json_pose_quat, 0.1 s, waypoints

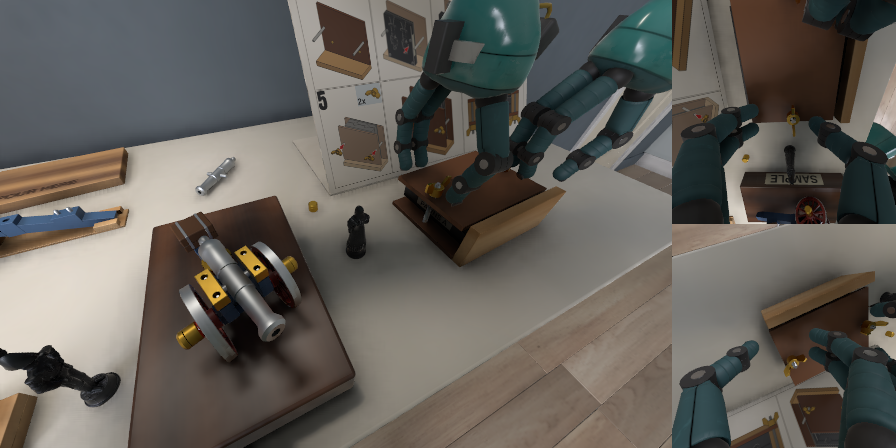R 490 -151 75, -11 24 -97, -41 87 26, 55, tips 0 -37 145, 12 36 146, -12 36 146. L 440 -25 74, 0 0 -100, -80 -60 0, 56, tips 0 37 145, 12 -36 147, -12 -36 147. Base. Head 15 45. Camera 187 21 225, 68 18 -71, 26 -97 0
{"right": {"position": [0.490, -0.151, 0.075], "rotation": [0.030, 0.216, -0.968, -0.128], "gripper": 0.055, "thumb": [0.000, -0.037, 0.145], "index": [0.012, 0.036, 0.146], "middle": [-0.012, 0.036, 0.146]}, "left": {"position": [0.440, -0.025, 0.074], "rotation": [0.002, -0.896, 0.445, -0.002], "gripper": 0.056, "thumb": [0.000, 0.037, 0.145], "index": [0.012, -0.036, 0.147], "middle": [-0.012, -0.036, 0.147]}, "base": [0.000, 0.000, 0.000], "head": [0.263, 0.787]}

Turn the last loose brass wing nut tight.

{"right": {"position": [0.490, -0.151, 0.067], "rotation": [0.030, 0.215, -0.968, -0.129], "gripper": 0.056}, "left": {"position": [0.441, -0.025, 0.074], "rotation": [0.005, -0.895, 0.446, 0.001], "gripper": 0.057, "thumb": [0.000, 0.038, 0.145], "middle": [-0.012, -0.037, 0.146]}, "base": [0.000, 0.000, 0.001], "head": [0.265, 0.785]}
